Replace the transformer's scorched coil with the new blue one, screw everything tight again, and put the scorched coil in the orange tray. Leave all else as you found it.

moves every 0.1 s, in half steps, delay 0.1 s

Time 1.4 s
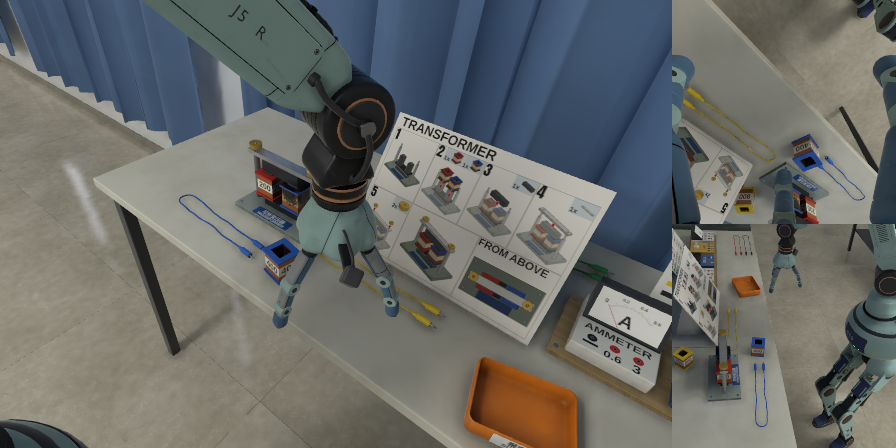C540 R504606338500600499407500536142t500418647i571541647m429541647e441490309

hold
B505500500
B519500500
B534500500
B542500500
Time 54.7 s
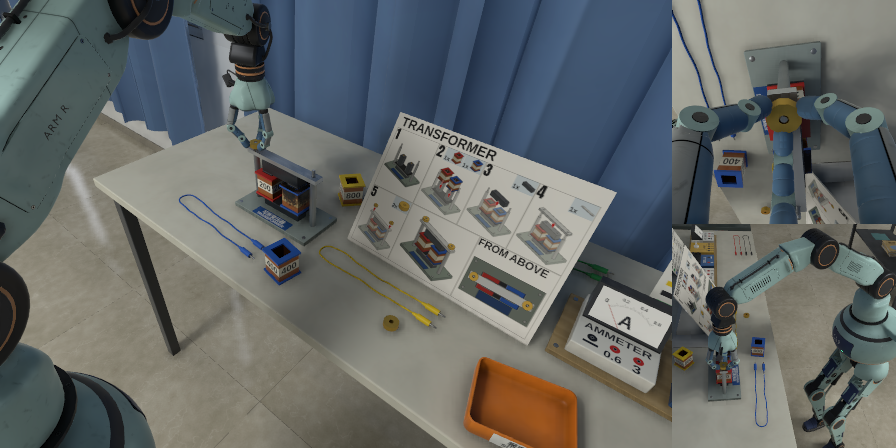C540 R461619459500600500589500545023t500481646i517511646m483509646e438528379

R500498500500382500500
R500498500500382500500
R500498500502384499500
R500498500502384499500t500515493i482486489
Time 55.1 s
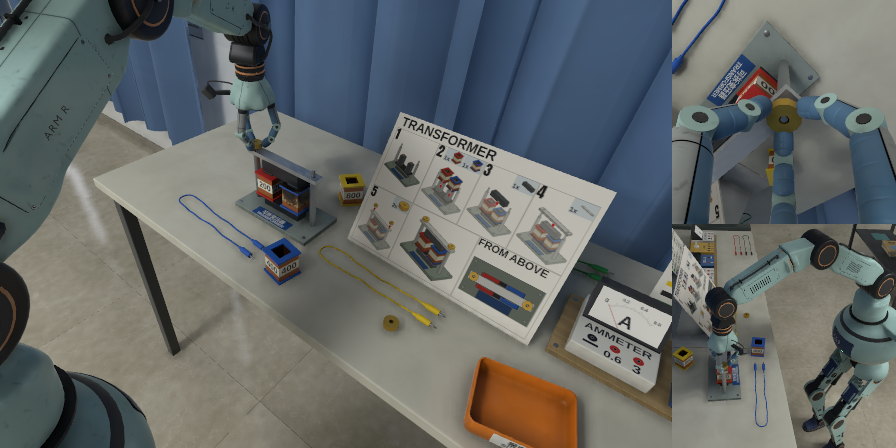C540 R461619459500600500531500595023t500481646i516511646m483509646e438528379

R500498500500384500500
R500498500500382500500
R500498500502382499500
R500498500501382497500
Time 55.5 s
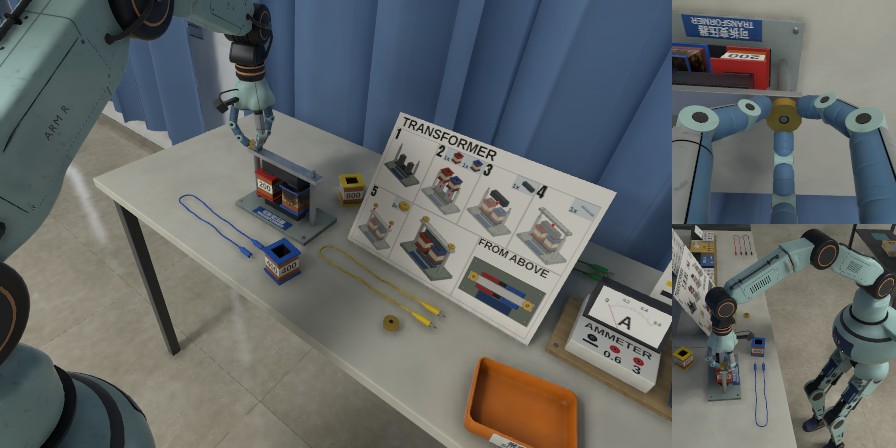C540 R461619459500600500447500585023t500480646i517510646m483510646e438528379

R500498500499382498500
R500498500500382500500
R500498500502384499500
R499498498502384499500
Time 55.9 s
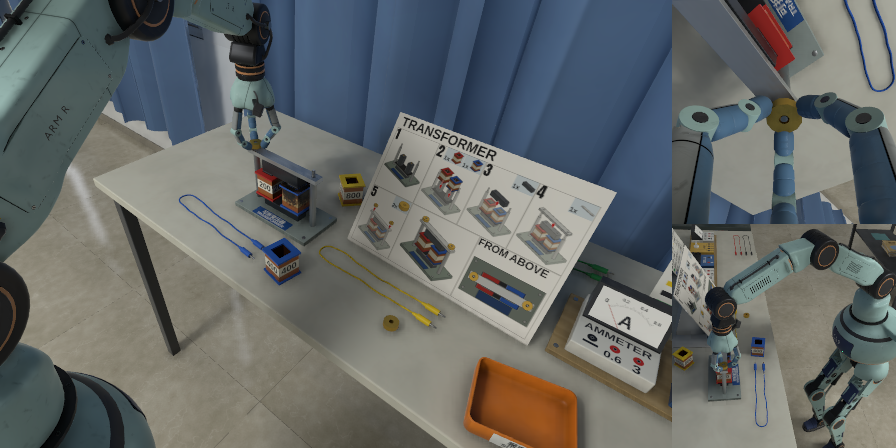C540 R461619459500600500401500512023t500480646i517510646m483510646e438528379

R500498500502382499500
R500498500500384500500
R500498500499406498500
R500498500502428499500
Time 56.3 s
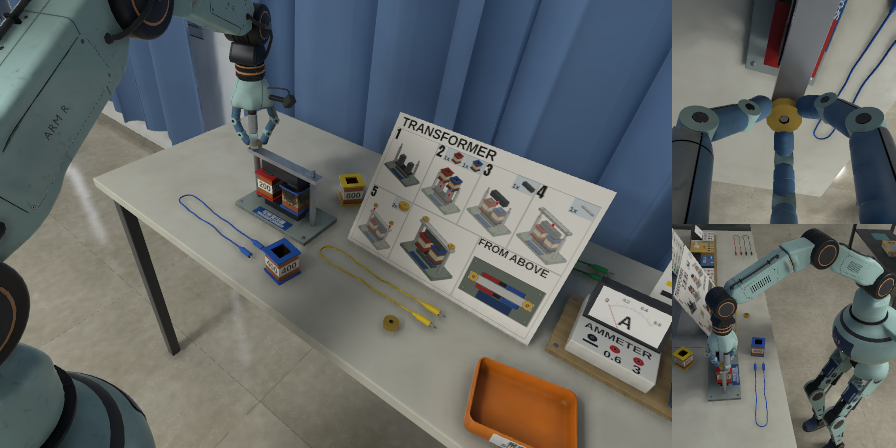C540 R461619459500600500433500426023t500480646i517510646m483510646e438528379

R499498498502460499500i481486488m520492489
R500498500500486500500t500513494i484487490m517493491
Rt500510496i487489493m514495494
hold
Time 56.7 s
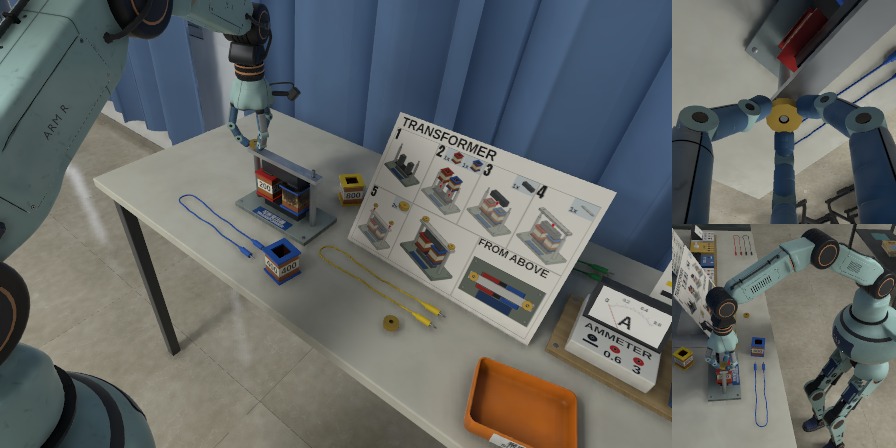C540 R461619459500600500454500411023t500480646i517510646m483510646e438527379

Rt500510495
Rt500511495
R502500499500504500500t500506498i493495497m507497497
R502500499500510500500t500500501i499500500m500499500
R500500500500530500500t500498500i502501500m498501500
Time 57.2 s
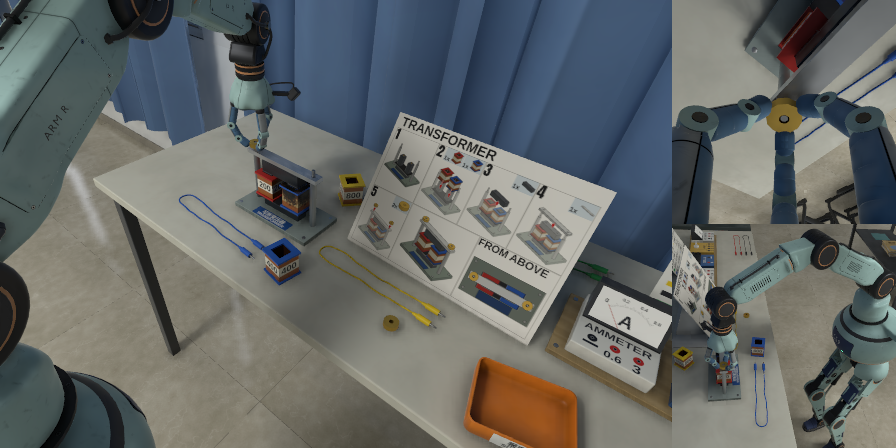C540 R461618459500600500452500412024t500480647i518510647m483511646e438528379

R500500500500562500500t500496500i503502500m497502500
R500500500500590500500t500492499i508505499m493504499
R500500500500606500500t500492500m492504500
R500500500499616503500t500495500i505503500m495502500
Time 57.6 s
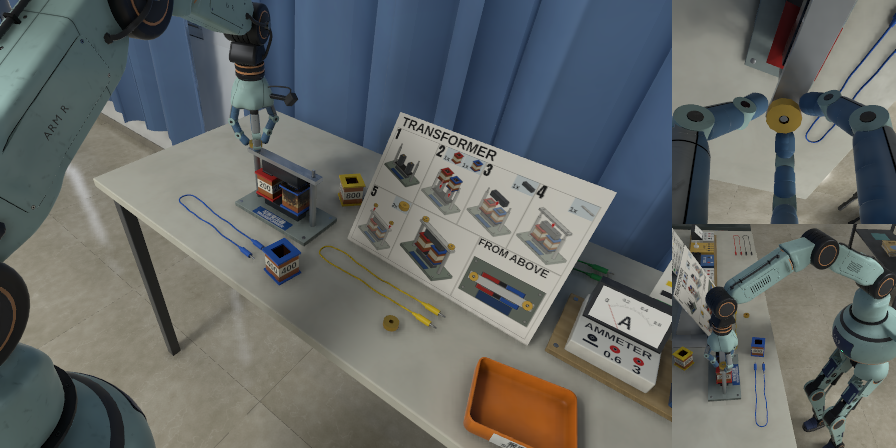C540 R461618459500600500415500448037t500473647i523513647m478514646e438527379

R500500500499618503500t500499500i501501500
R500500500500618500500
R500500500500618500500
R500500500498618501500
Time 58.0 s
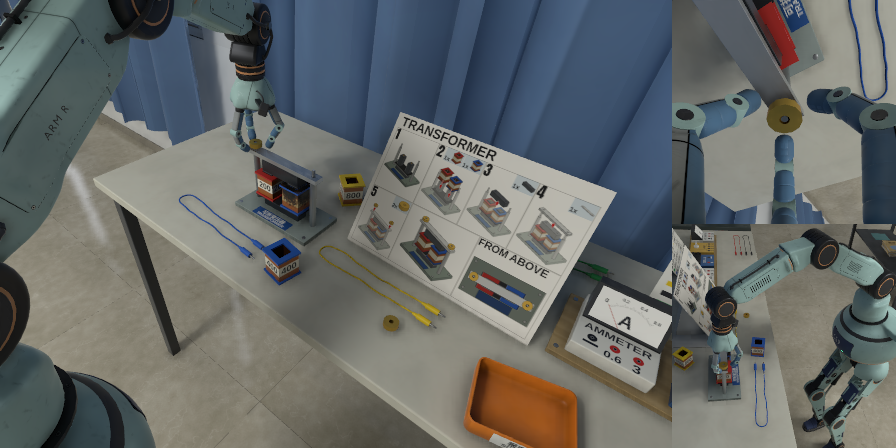C540 R461618459500600500403500523043t500470647i526515646m475515646e438527379

R500500500498620501500
R500500500500618500500
R500500500501618502500
R500500500501618502500
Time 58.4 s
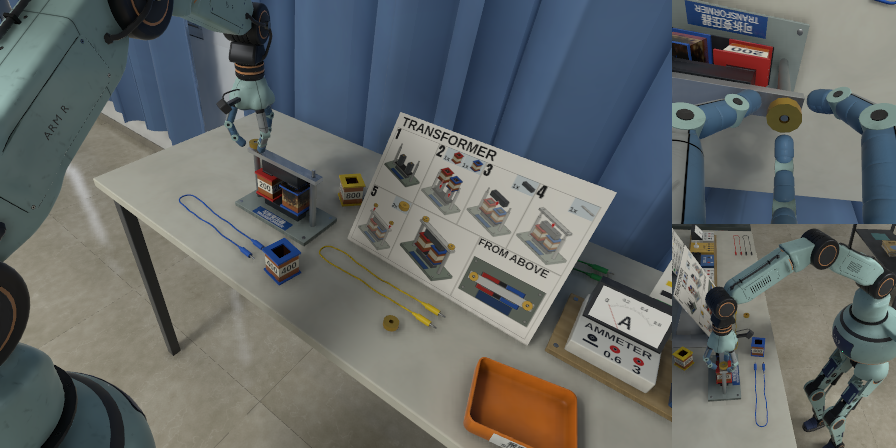C540 R461618459500600500467500594043t500470647i526515646m474515646e438527379

R500500500498618501500
R500500500498618501500
R500500500500620500500
R500500500501618502500
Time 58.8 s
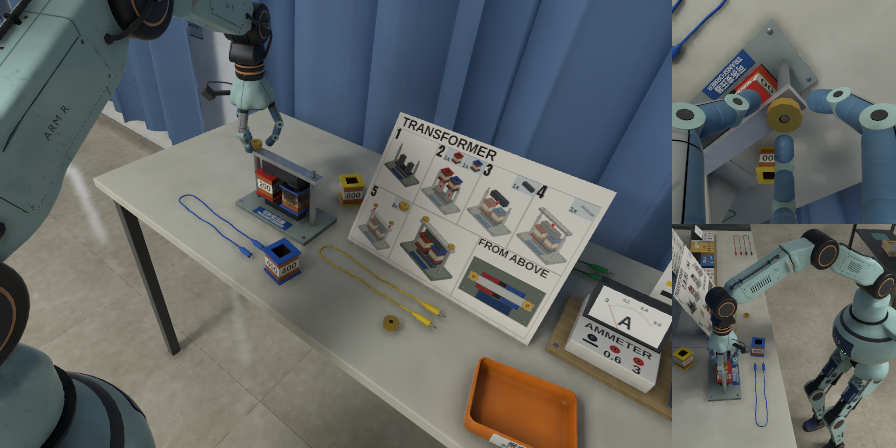C540 R461618459500600500543500590043t500471647i526515646m474515646e438528379

R500500500501618502500
R500500500500618500500
R500500500498618501500
R500500500498620501500
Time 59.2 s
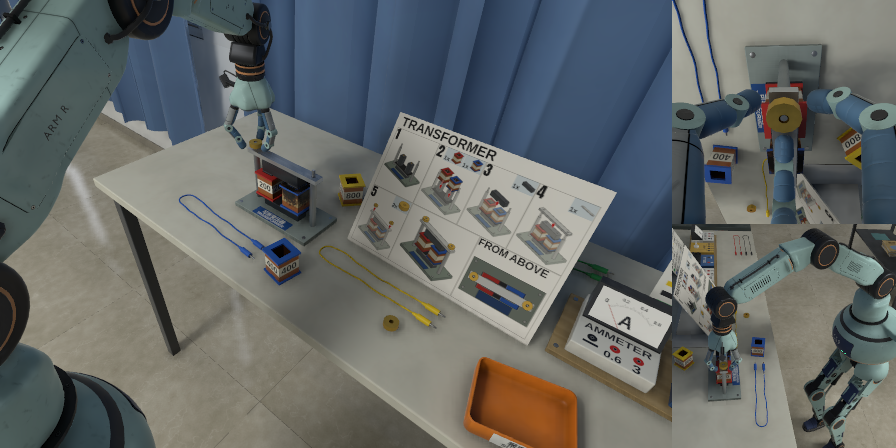C540 R461618459500600500597500524043t500471647i526515646m474515646e438527379

R500500500500618500500
R500500500500618500500
R500500500500620500500
R500500500500606500500
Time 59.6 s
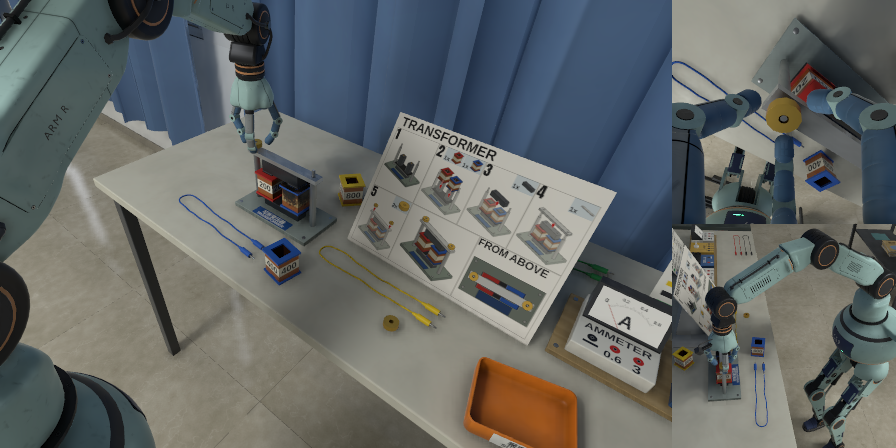C540 R461618459500600500579500439043t500471647i526515646m474515646e438528379

R500500500500586500500
R500500500500556500500
R500500500500526500500
hold
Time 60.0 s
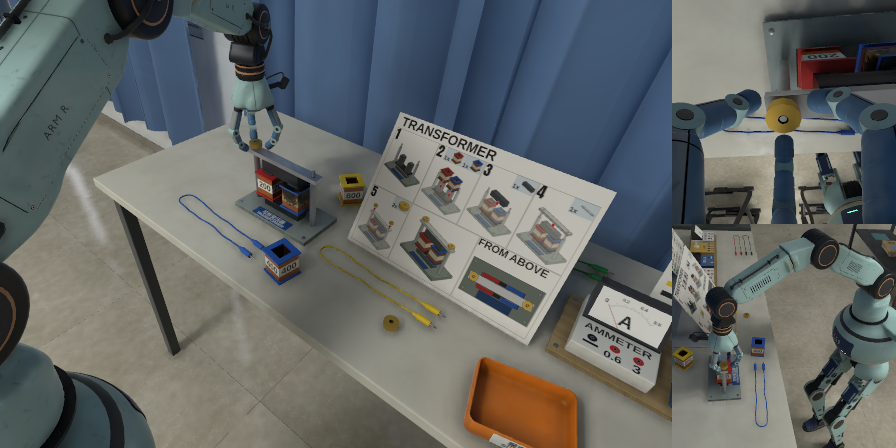C540 R461618459500600500527500404043t500471647i526515646m474515646e438527379

hold
R500498500500496500500t500506500i495497500m504497500
R500498500500490500500t500512500i490494500m510494500
R500500500500484500500t500504500i498499500m502498500
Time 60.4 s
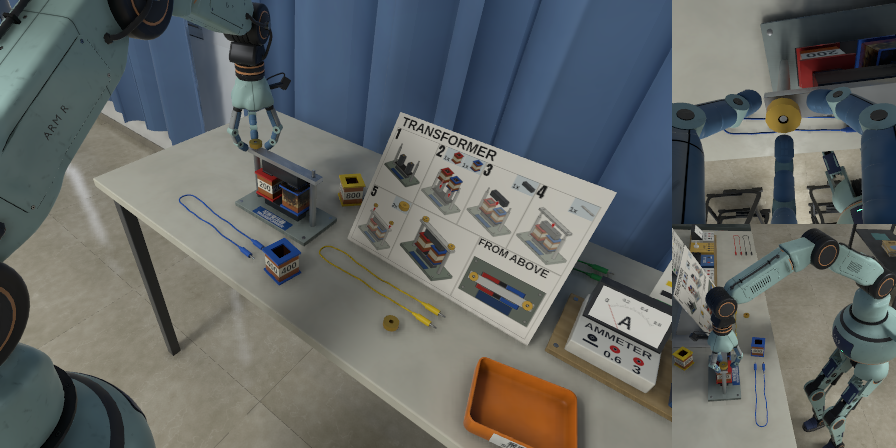C540 R461618459500600500525500403041t500472647i525514646m475514646e438527379

R500500500500476500500t500505498i493496498m507496498
R500500500500452500500t500510495i488493494m512493494
R500500500500424500500t500516492i481489489m519489489
R500500500500402500500t500515493i483489490m518491490
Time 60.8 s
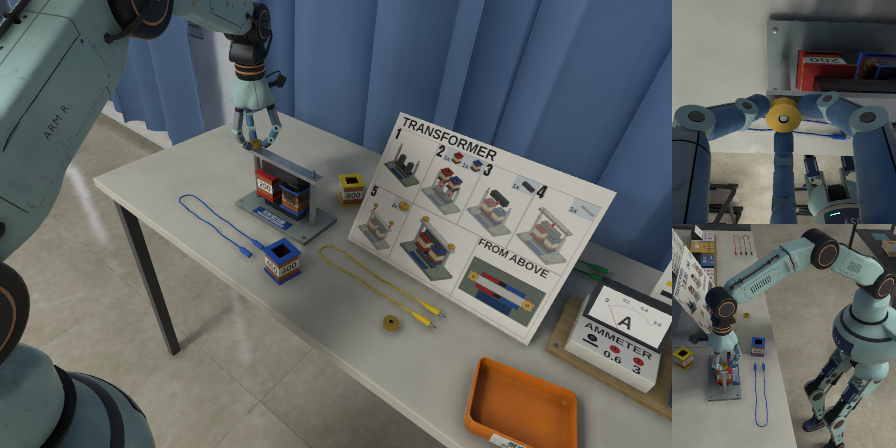C540 R461618459500600500546500411026t500479646i518511646m482510646e438527379

R499498498502390499500t500514494
R499498498502384499500i485489491
R500498500500382500500
R500498500500382500500
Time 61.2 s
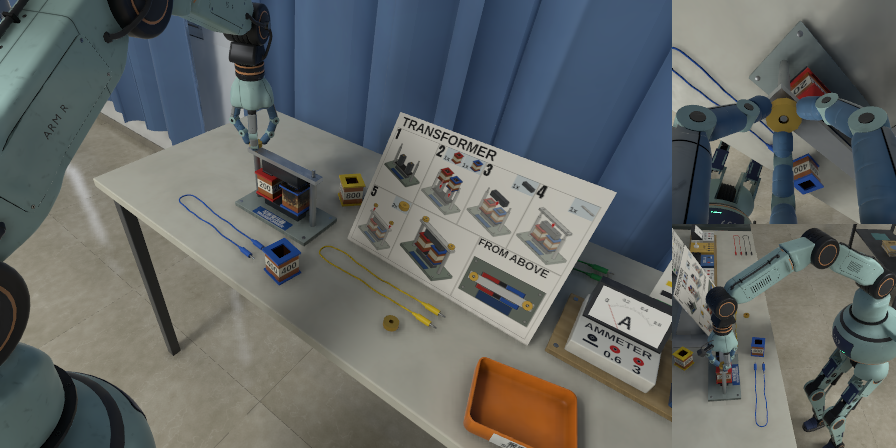C540 R461618459500600500598500481024t500480645i517511645m482509645e438527379

R500498500502382499500
R499498498502382499500
R499498498499382498500
R500498500499384498500
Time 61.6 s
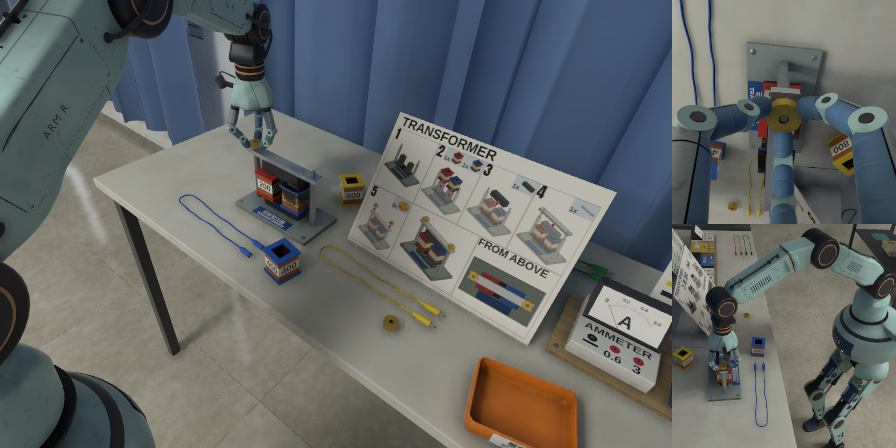C540 R461618459500600500583500555023t500480645i517511645m482509645e438527379

R500498500500384500500
R500498500502384499500
R500498500502384499500
R500498500500382500500
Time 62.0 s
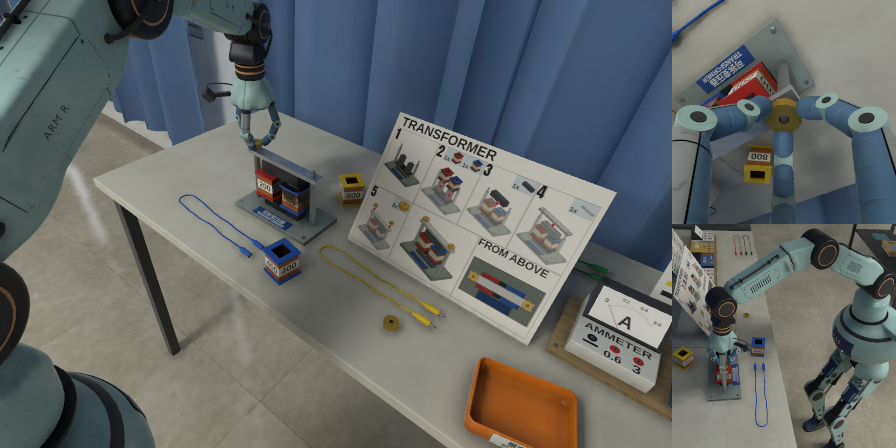C540 R461618459500600500510500599023t500480645i517511645m482509645e438527379

R500498500500382500500
R500498500502382499500i485488491m518492491
R500498500502384499500
R500498500501384497500
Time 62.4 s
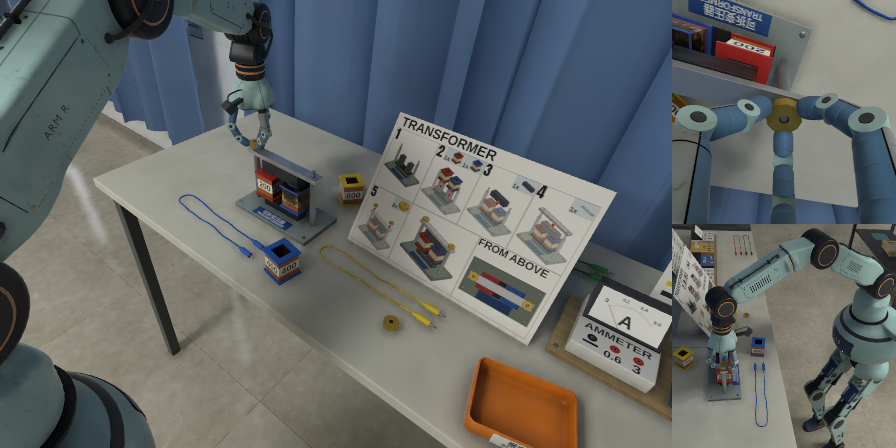C540 R461618459500600500422499563024t500480645i517510645m482510645e438527379

R500498500501382497500
R500498500500382500500
R500500500500382500500
R500500500502384499500
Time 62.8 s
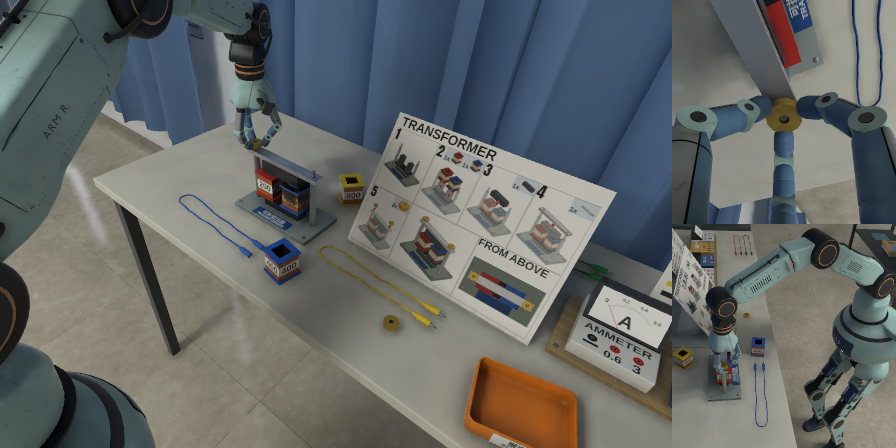C540 R461618459500600500400500491024t500480646i517510645m483510645e438527379

R499498498502386499500
R500498500500402500500
R500500500500428500500
R500498500500460500500
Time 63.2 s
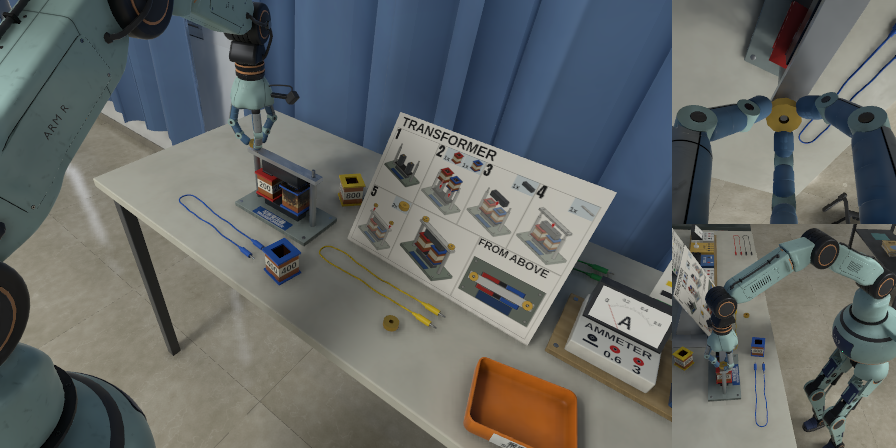C540 R461618459500600500439500421024t500480646i517510645m483510645e438527379

hold
hold
hold
hold
hold
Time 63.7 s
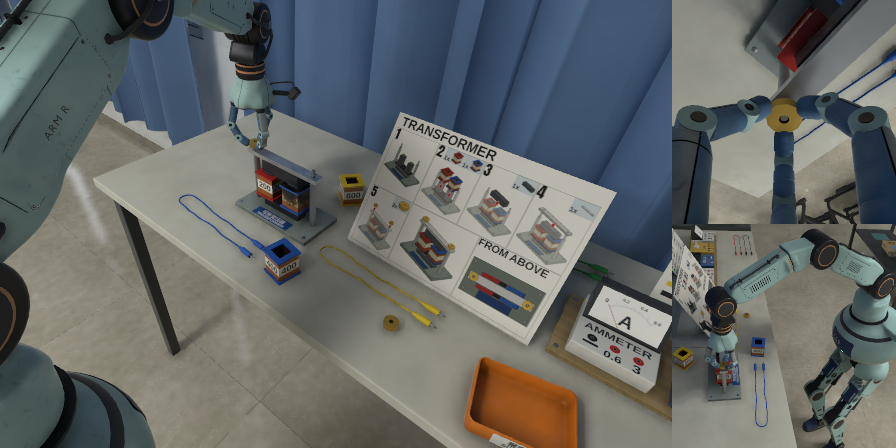C540 R461618459500600500454500411024t500480646i517510645m483510645e438528379

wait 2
R499498498500506500500t500507497i492494496m509495496
R499498498500518500500t500501500i499500500m501500500
R500498500500546500500t500498500i502501500m498501500
R500498500500576500500t500496500i503502500m496502500
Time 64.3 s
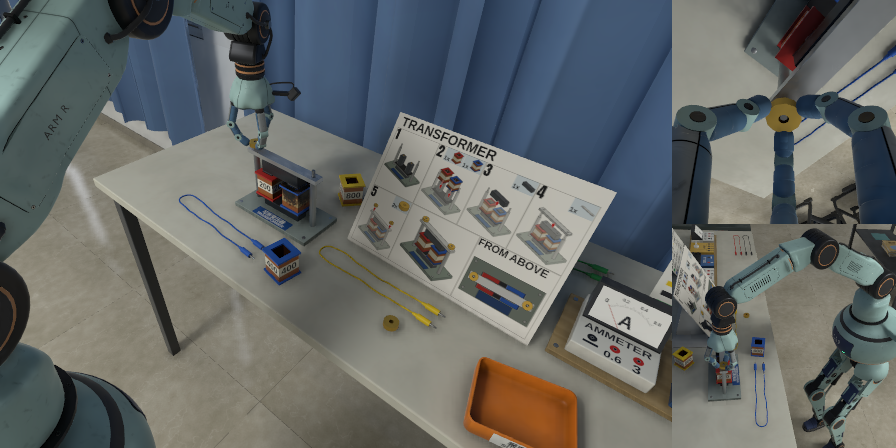C540 R461618459500600500444500417026t500479646i519510646m482511646e438527379

R500500500500598500500t500493500i505504500m494503500
R500500500500612500500t500493500i505504500m494503500
R500500500498618501500i504503501m496502501
R500500500499620503500m498501501
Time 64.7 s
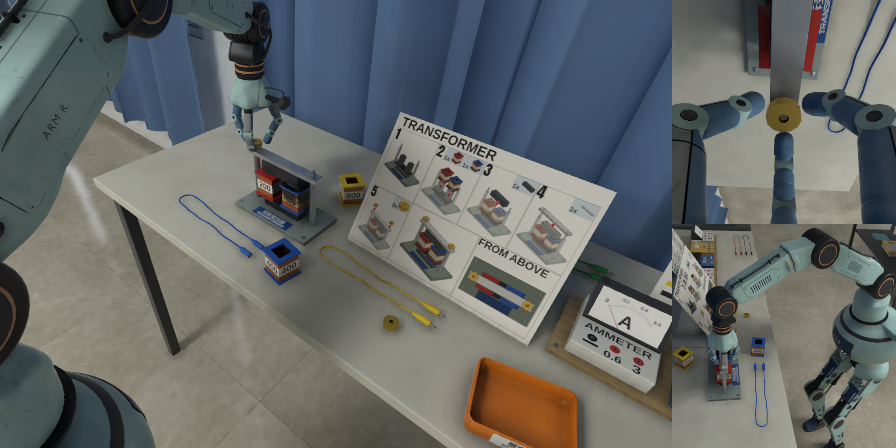C540 R461618459500600500405500467038t500472646i523513646m477513646e438527379

R500500500500620500500
R500500500500618500500i501500500
R500500500498618501500
R502500499499618503500
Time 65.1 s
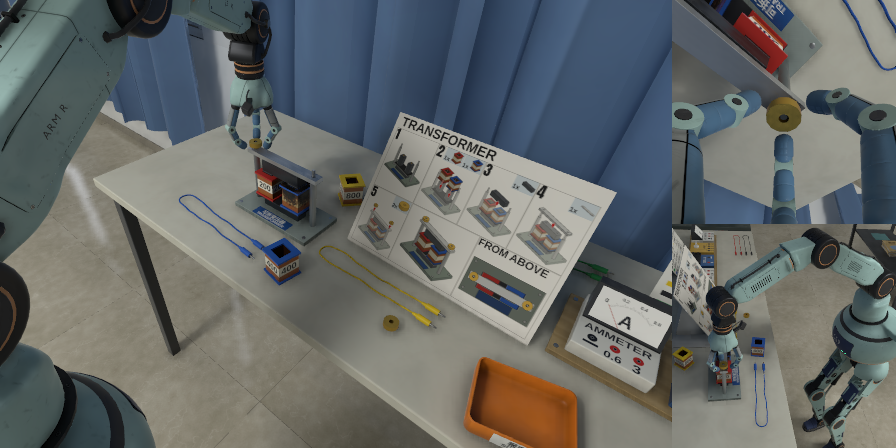C540 R460618459500600500415500553042t500470646i525515647m475514647e438527379

R500500500501618502500
R500500500500620500500
R500500500498618501500
R500500500498616501500
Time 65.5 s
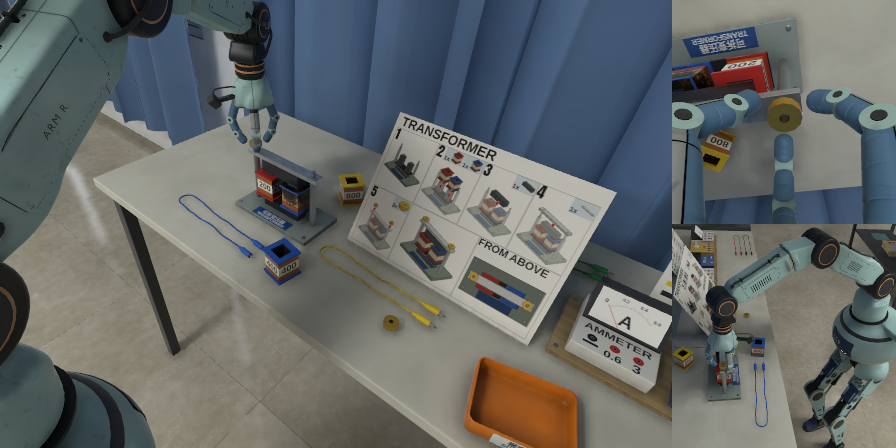C540 R461618458500600500500500600043t500470646i525515646m475514647e438527379

R500500500500618500500
R500500500501618502500
R500500500501618502500
R500500500500618500500
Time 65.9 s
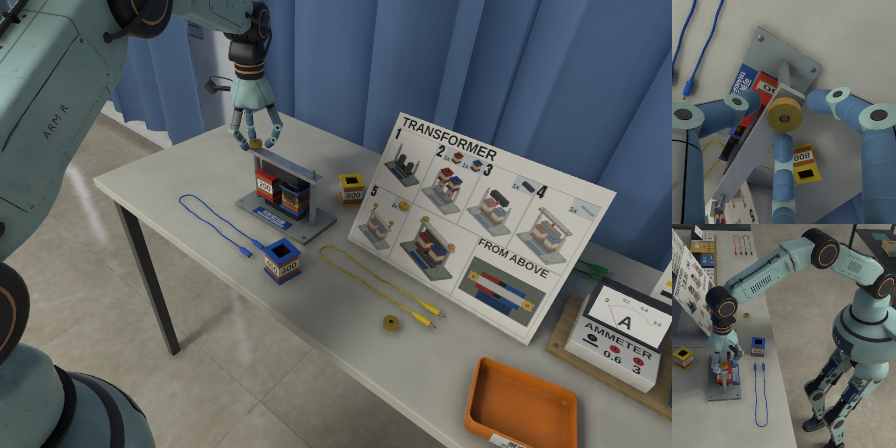C540 R461618459500600500570500571043t500470646i525515646m475514647e438527379

R500500500498618501500
R500500500498620501500
R500500500500618500500
R500500500500618500500
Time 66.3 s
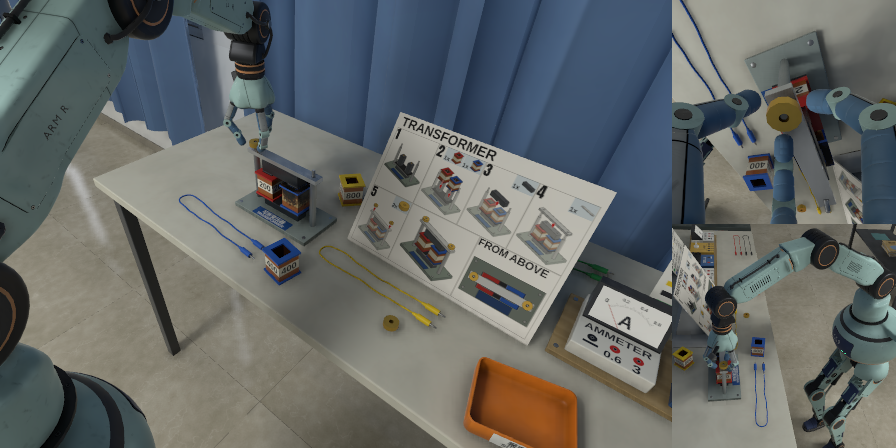C540 R461618459500600500598500479043t500470646i525515646m475514647e438527379

R500500500500618500500
R500500500500614500500
R500500500500596500500
R500500500500574500500
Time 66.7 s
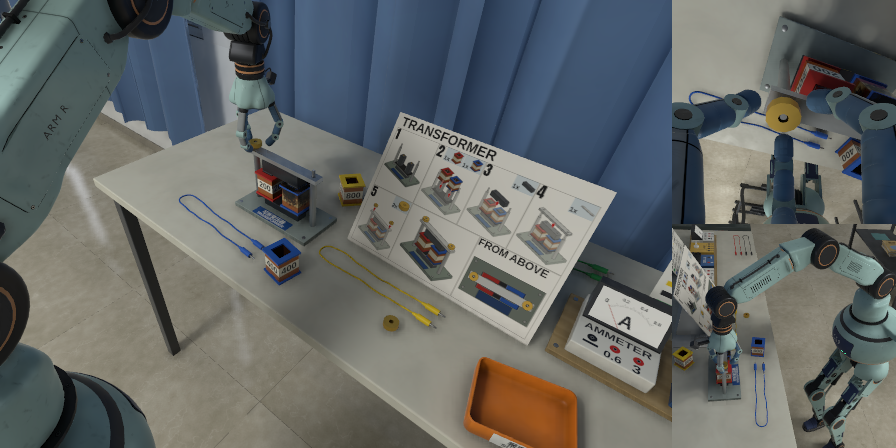C540 R461618459500600500556500417043t500470646i525515646m475514647e438527379

R500500500500540500500
R500500500500514500500
hold
hold
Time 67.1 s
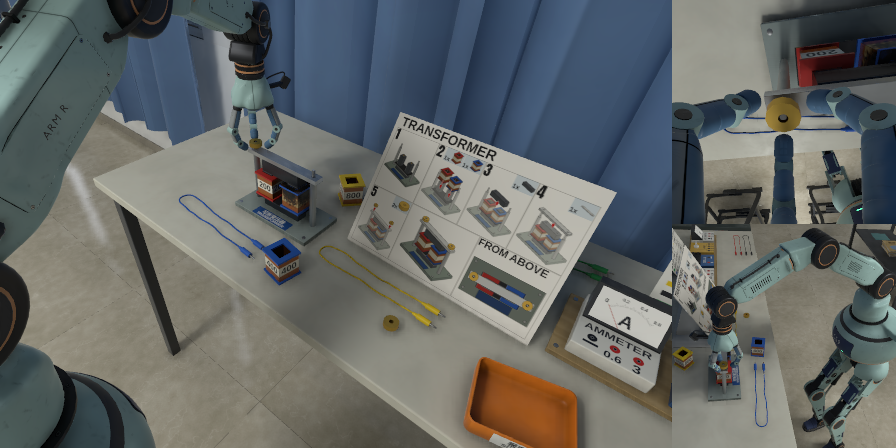C540 R461618458500600500524500403043t500470646i525515646m475514647e438527379

hold
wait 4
R498500501500496500500t500511500i490494500m510495500
R498500501500492500500
R500500500500484500500t500505501i496498500m501499500
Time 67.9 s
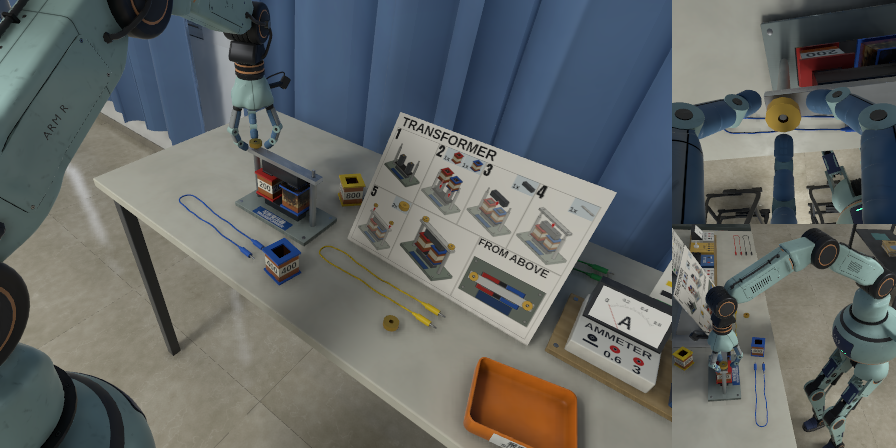C540 R461618459500600500525500403039t500473646i524514647m476514647e438527379

R500500500500476500500t500503498i494497497m506496497
R500502500500452500500t500509495i487492493m513492493
R500500500500424500500t500515492i481488489m520488489
R500498500500400500500m519490490
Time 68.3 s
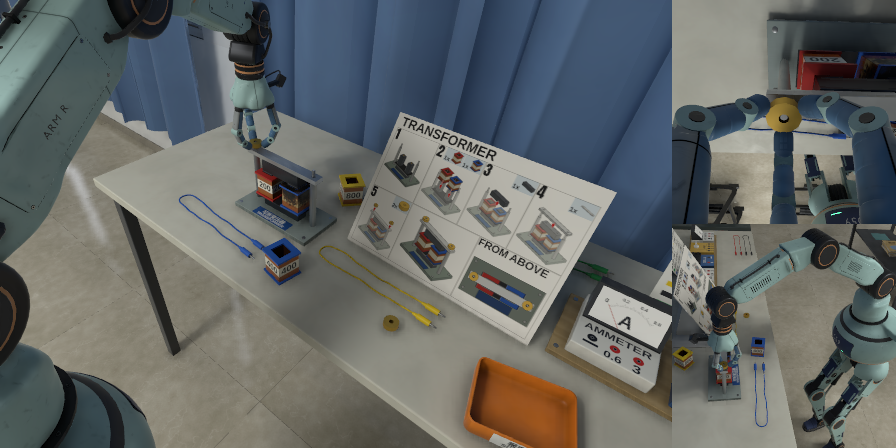C540 R461618459500600500552500415024t500479645i517511646m482509646e438527379

R500498500502390499500i483488490m519491490
R500498500502384499500t500513494i484487490m519492490
R500498500500384500500
R500498500500382500500
